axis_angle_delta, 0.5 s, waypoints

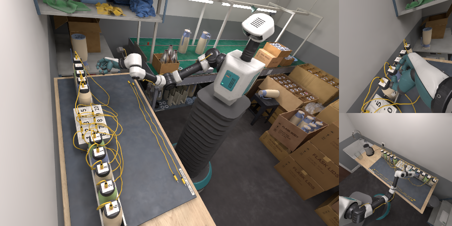R 611 -548 284, 80 -15 -58, -15 -99 4, 9, tips 18 30 107, 18 65 108, 6 44 74, -10 40 66, -21 40 59. Base. Camera 1032 258 870, -62 -39 -68, -68 70 21

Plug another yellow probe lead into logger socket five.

position: 0.0 -0.1 -0.1; rotation: 0.44 0.08 0.89 0.4; gripper: 0.9; thumb: 0.0 0.0 0.0; index: 0.0 0.0 0.0; middle: 0.0 0.0 0.0; ring: 0.0 0.0 -0.1; little: 0.0 0.0 0.0
base: 4.6 15.2 -0.1
